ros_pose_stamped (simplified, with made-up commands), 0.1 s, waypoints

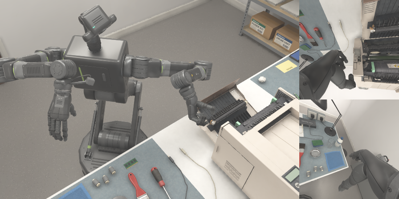R 474 27 386, 0 0 -100, 100 0 0, 96, tips 15 -12 123, 21 106 124, 4 106 125, -13 107 122, -28 104 102. L 267 581 278, 37 91 -18, -27 29 92, 26, tips 16 -19 107, 16 -75 108, 6 -44 74, -10 -40 66, -21 -39 59. Camera 1076 442 1264, -66 -11 -74, -16 99 0
right_pose: {position: {x: 0.4744, y: 0.0271, z: 0.3862}, orientation: {x: -0.707, y: -0.708, z: 0.001, w: 0.000}}
right_gripper: {position: 0.0960}
right_thumb: {thumb_x: 0.0149, thumb_y: -0.0120, thumb_z: 0.1231}
right_index: {index_x: 0.0211, index_y: 0.1056, index_z: 0.1242}
right_middle: {middle_x: 0.0039, middle_y: 0.1063, middle_z: 0.1253}
right_ring: {ring_x: -0.0126, ring_y: 0.1067, ring_z: 0.1216}
right_little: {little_x: -0.0282, little_y: 0.1043, little_z: 0.1022}
left_pose: {position: {x: 0.2668, y: 0.5809, z: 0.2782}, orientation: {x: 0.006, y: 0.768, z: 0.596, w: 0.234}}
left_gripper: {position: 0.0255}
left_thumb: {thumb_x: 0.0163, thumb_y: -0.0187, thumb_z: 0.1067}
left_index: {index_x: 0.0163, index_y: -0.0750, index_z: 0.1075}
left_middle: {middle_x: 0.0061, middle_y: -0.0435, middle_z: 0.0741}
left_ring: {ring_x: -0.0101, ring_y: -0.0403, ring_z: 0.0658}
left_little: {little_x: -0.0211, little_y: -0.0393, little_z: 0.0593}

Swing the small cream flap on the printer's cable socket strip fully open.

right_pose: {position: {x: 0.4749, y: 0.0272, z: 0.3861}, orientation: {x: -0.707, y: -0.708, z: 0.001, w: 0.000}}
left_pose: {position: {x: 0.2642, y: 0.5958, z: 0.2582}, orientation: {x: 0.142, y: 0.702, z: 0.651, w: 0.253}}
left_gripper: {position: 0.0257}
left_thumb: {thumb_x: 0.0161, thumb_y: -0.0193, thumb_z: 0.1063}
left_index: {index_x: 0.0162, index_y: -0.0751, index_z: 0.1075}
left_middle: {middle_x: 0.0061, middle_y: -0.0435, middle_z: 0.0742}
left_little: {little_x: -0.0215, little_y: -0.0393, little_z: 0.0594}
